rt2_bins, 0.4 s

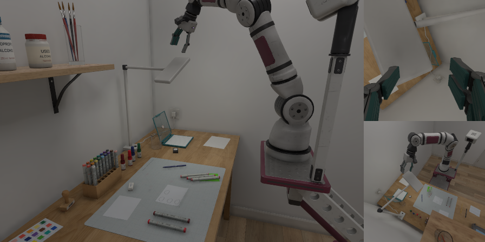R 773 -256 1409, 44 -21 -87, 78 -40 49, 72. Camera 361 958 1384, 30 -91 -29, -95 -31 0

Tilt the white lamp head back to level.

0 126 122 97 128 128 125 220
